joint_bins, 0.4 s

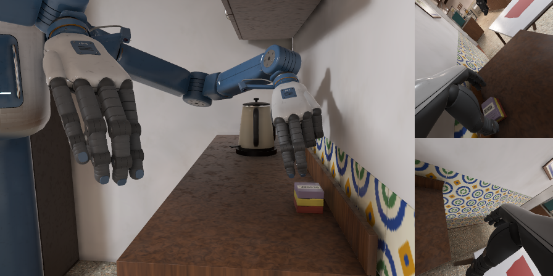R joints 97 13 -97 107 -123 86 -83, 678 127 199, 0 0 -100, 100 0 0, 136, tips 21 -15 175, 30 148 177, 6 149 178, -18 150 173, -40 147 146. L joints 4 69 5 101 86 -66 -42, 653 593 117, 13 13 -98, -71 71 0, 108, tips 21 -1 177, 34 -131 178, 9 -131 178, -14 -59 90, -31 -56 82. Torso joints 456. Camera 1183 -55 310, -79 59 -16, 60 80 -2

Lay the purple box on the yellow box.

128 128 128 127 128 128 128 255 128 128 128 128 128 128 128 128 128 128 128 128 128 128 128 80 126 176 174 119 123 159 204 128 128 128 128 128 128 128 128 128 128 129 130 128 129 130 128
